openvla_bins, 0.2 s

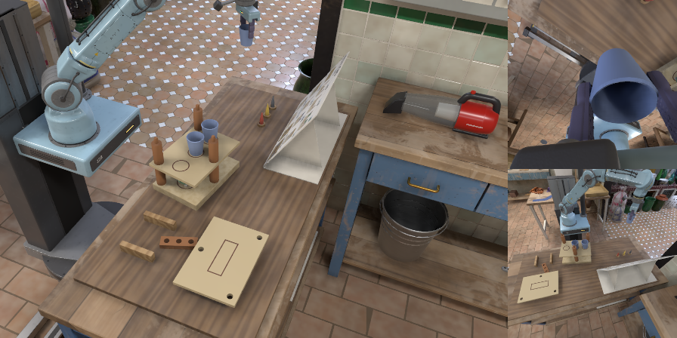R -34 -488 1570, -5 73 68, 45 63 -64, 49. Base. Camera 1049, 4 -73 -68

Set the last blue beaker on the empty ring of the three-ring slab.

128 128 128 128 128 128 153 128 95 128
